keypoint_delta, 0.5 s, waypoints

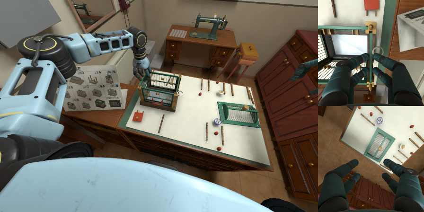R 541 280 277, -1 100 -1, -36 1 93, 54, tips 18 -35 131, 19 35 131, -19 34 131, -19 -34 131. L -94 446 489, 0 100 -1, -97 1 23, 6, tips 19 11 130, 19 -11 130, -19 -11 131, -19 11 130. Base. Head 14 57. Camera 637, 0 84 54, 100 0 0

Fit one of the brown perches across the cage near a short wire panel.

R500500499502499496498499504t500499500i500500500m500500500r500500500 L500465499486500503514499497t500507501i500493501m500493501r500507500 B500500500
